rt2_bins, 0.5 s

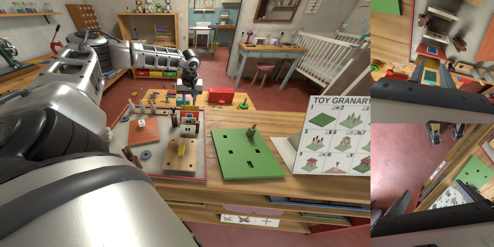R 343 -212 385, 0 0 -100, 0 100 0, 110. L 492 399 139, 16 14 -98, -66 76 0, 36. Base. Head 43 43. Camera 100 57 480, 53 50 -68, 69 -73 0

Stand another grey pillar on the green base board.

0 128 128 128 128 128 128 0 93 216 129 128 128 123 172 128 128 128 128 128
